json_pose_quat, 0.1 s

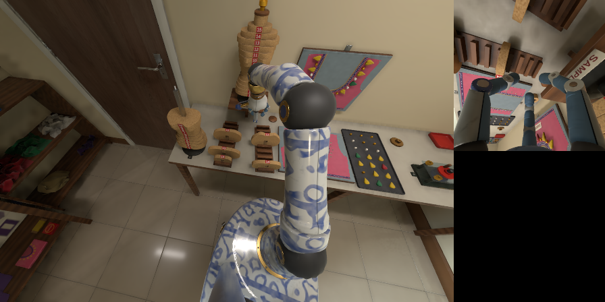R 590 215 185, 20 -11 -97, 98 10 19, 38, tips 0 -27 146, 23 14 146, -23 14 146. Base. Camera 5 173 743, 50 18 -84, 33 -94 0
{"arm": {"position": [0.590, 0.215, 0.185], "rotation": [0.111, 0.670, 0.734, 0.025], "gripper": 0.038, "thumb": [0.000, -0.027, 0.146], "index": [0.023, 0.014, 0.146], "middle": [-0.023, 0.014, 0.146]}, "base": [0.000, 0.000, 0.000]}

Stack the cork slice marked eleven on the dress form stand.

{"arm": {"position": [0.590, 0.216, 0.184], "rotation": [0.111, 0.670, 0.734, 0.024], "thumb": [0.000, -0.028, 0.146], "middle": [-0.023, 0.013, 0.147]}, "base": [0.003, -0.031, 0.000]}
